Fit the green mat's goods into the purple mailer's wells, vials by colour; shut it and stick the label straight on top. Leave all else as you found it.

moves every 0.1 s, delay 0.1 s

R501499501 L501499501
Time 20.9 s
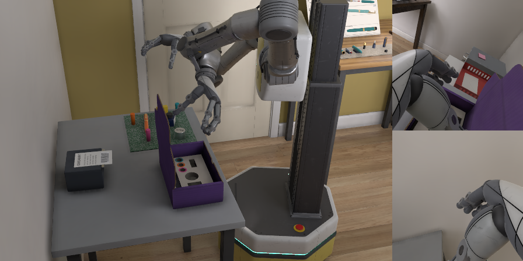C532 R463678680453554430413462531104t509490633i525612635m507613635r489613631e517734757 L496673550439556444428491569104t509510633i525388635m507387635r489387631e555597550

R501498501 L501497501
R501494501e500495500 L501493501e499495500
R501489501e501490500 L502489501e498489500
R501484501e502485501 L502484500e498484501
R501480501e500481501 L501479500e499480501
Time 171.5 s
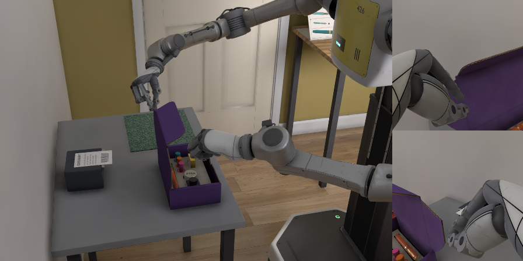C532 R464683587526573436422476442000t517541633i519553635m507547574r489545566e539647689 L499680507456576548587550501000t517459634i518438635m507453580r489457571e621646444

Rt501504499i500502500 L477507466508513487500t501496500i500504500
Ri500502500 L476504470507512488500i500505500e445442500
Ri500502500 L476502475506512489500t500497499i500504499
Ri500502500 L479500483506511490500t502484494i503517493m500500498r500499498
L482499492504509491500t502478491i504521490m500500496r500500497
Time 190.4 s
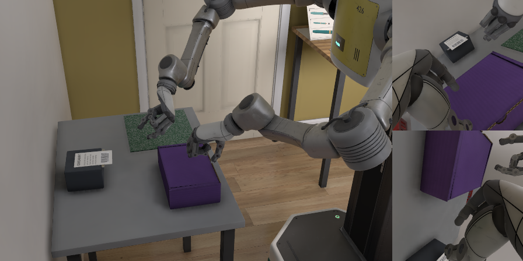C532 R459698574425553460559526424020t514525634i516576635m507547580r489544571e523621676 L504696535485597517598517493031t513482634i516416636m507453580r489457571e585629453

R493502501508491515500 L489491489499518505500t501493500i500511500
R494502501508491515500 L489492489500518505500t501492500i500511500
R493502500508491516500 L489492489500517505500t501490500i500506500
R494503500508492516500 L489492488499517505500t500498500i501505499
R493503501509492515500 L489492489499517505500t501486496i503517495m500500498r500500498
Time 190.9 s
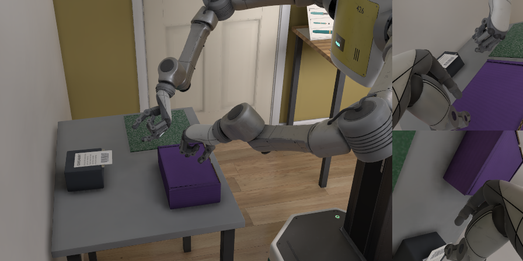C532 R454699574419536453559557442020t514525634i516576635m507547580r489544571e523623673 L497692528482596521588526459009t515468634i516432636m507453580r489457571e587619449

R494503500509491515500 L489492489499517506500t500499500i500501500m499500500r500499500
R494503499508491515500 L490492490500516505500i499498500r500500501
R494504499508491515500 L491493490500515504500t500491497i501506497m500500499r500500499
R494504499508491515500 L492494491499513504500t500501501i500496501m501500500r500501500
R494504499508492515500 L493494493499512504500t500498500i500499501
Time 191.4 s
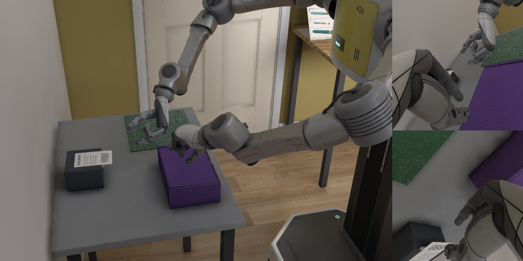C532 R450701573420521444547579462020t514525634i516576635m507547580r489544571e523626670 L491688523480595525569532435000t517460632i518442632m507453579r489457571e583611451

R494504498508492515500 L494495494499511503500t499506502i498492503m500500501r500500501
R494505497509491515500 L495496495499509502500i499496501
R494505496509491515500 L496497497500506501500
R494505495508491515500 L499498499
R494506494508491515500
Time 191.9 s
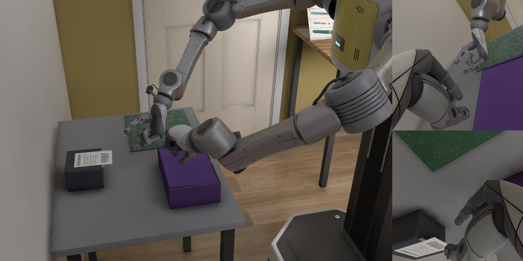C532 R447704571425510435530593480020t514525634i516576635m507547580r489544571e523630667 L488686520480594528557534425005t516465634i517434635m507452580r489457571e580608453

R494506494508492515500
R494506492508492515500
R493506492507492514500
R492506488505494510500
R490505484503497505500
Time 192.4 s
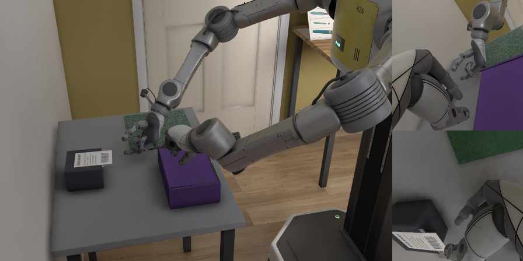C532 R443707566436500423503600498020t514525634i516576635m507547580r489544571e526642660 L488686520480594528556534425006t516465634i517434635m507452580r489457571e580607453

R492502486
R497500494
R500499500
hold
hold
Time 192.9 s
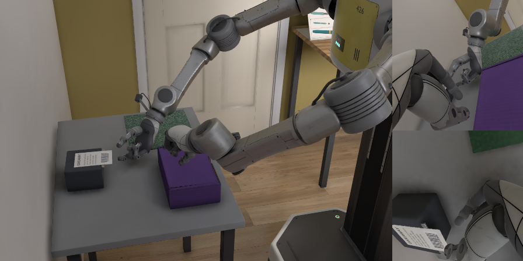C532 R440709561437500422500600500020t514525634i516576635m507547580r489544571e526644655 L488686520480594528556534425006t516465634i517434635m507452580r489457571e580607453

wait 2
R501498500
hold
R501498501
hold
R501498501
R500498500t500501500 Lt500498500i500501500
R497498494t501504500i500497500 Lt501495500i501505500
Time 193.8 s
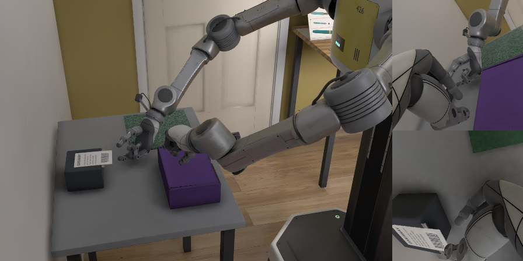C532 R439709561437500422500600500020t514525634i516576635m507547580r489544571e526644654 L488686520480594528556534425005t516465634i517434635m507452580r489457571e580607453

R493499488
R490499485500501500500t501504500 Lt501495500i501505500
R489499485t501503500i500497500 Lt501496500i500505500
R491498488t501503500 Lt501496500i500505500
R494498492t501503500i500497500 Lt500496500i500505500
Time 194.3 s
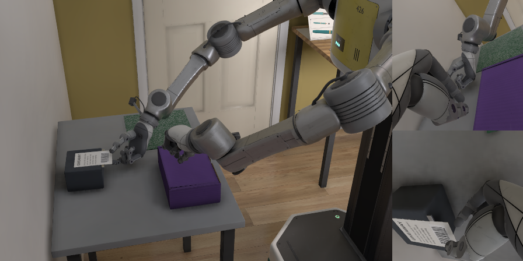C532 R434709554437500422500600500012t515531634i517572635m507547580r489544571e527647643 L488686520480594528556534425000t517458634i518442636m507453580r489457571e580607453

R497498496i500497500 Lt500496500
Rt501503500i500497500 Lt500497499i501505499
R501498501i500497500 Lt501492497i502510497m500500497r500499497
Rt500503500i500497500 Lt500495498i501507498r500500497
Rt500503500i500497500 Lm500500496r500500497
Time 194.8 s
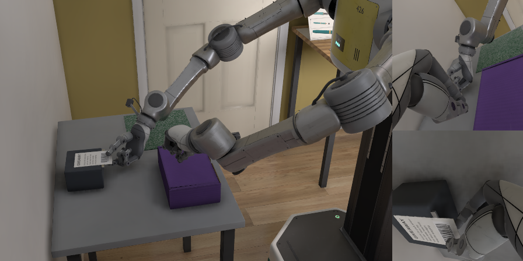C532 R433709552437500423500600500007t516535634i517568635m507547580r489544571e527647640 L488686520480594528556534425000t517457634i518445636m507452579r489456570e580607453

Ri500497500 Lm500500497r500500497
Rt500503500i500497500 Lm500500497
Ri500496500 Li501504499r500499498
Rt500503500 Lt501495499
Rt500503500i500496500
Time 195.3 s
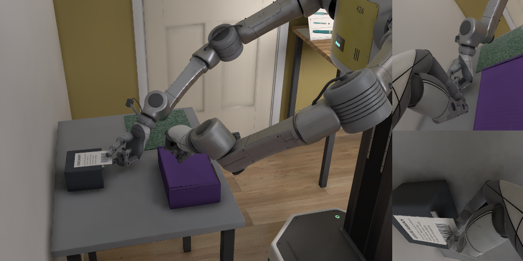C532 R433709552437500423500600500000t517539634i517563635m507547580r489544571e527647640 L488686520480594528556534425000t517457634i518445636m507452574r489456566e580607453

Ri500496500
Rt500503500i500496500 Lt501496498
Rt500503500i500496500 Li501503499
Rt500499500i501496500
Rt500502499i500497499
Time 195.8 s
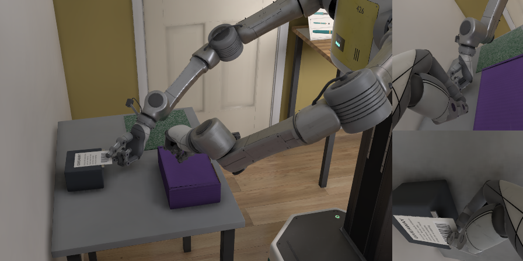C532 R433709552437500423500600500000t517541634i518557636m507547580r489544571e527647640 L488686520480594528556534425000t517458634i519446635m507452574r489455566e580607453

Rt500507497i501494497m500500497r500500498 Lt501496499i500501499
Rt501513497i502490496r500500497 Lm500500501r500500501
Rt501512497m500500496r500500497 L500499502t501496499
Rt501511497m500500497r500500497 Lt501496499i500499500m500500502r500501502
R502499502t501510496m500500497r500500497
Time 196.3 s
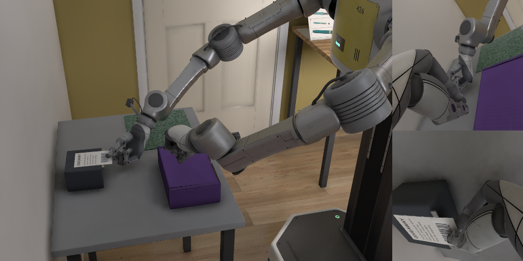C532 R433709552437500423500600500000t517543634i519555635m507547576r489544568e527647640 L487686520480594528556534425000t517459635i519447635m507453575r489456567e579608453

Rt501510496m500500497r500500497 L501499501
Rt501510496m500500497r500500497 Lr500500501
hold
Rt501511497m500500497r500501497 Lt501496499m500500501
hold
Rt501511497m500501497r500501498 Lt501497498
Li500498500
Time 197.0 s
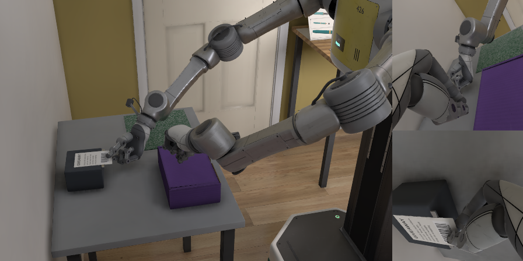C532 R433709552437500423500600500000t517543634i519555635m507547570r489545562e527647640 L487686520480594528556534425000t517459635i519446635m507453577r489456568e580608453

Rt501511496m500501498r500501499 Lt501496498i500499500
Lt501495499i500500499m500500499r500500499
R504497504 Lt501495499m500500498r500499498
R508492510 Li500499500m500500497
R515485517 Li500499500r500500498
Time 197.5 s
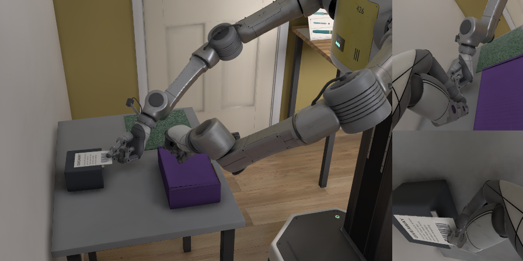C532 R433708553437500423500600500000t518545634i519557636m507548568r489546561e526645643 L487687520480594528557534425000t517459634i519447635m507452575r489455567e580608453

R522476526500500498500t501508497i501489496r499501499 Lr500500499
R526468527500499496500t501508497i502488495
R532468523501499495500
R538473514501499494500 Lt501496498
R543480503501498493500t501509497i501489496 Li500498500
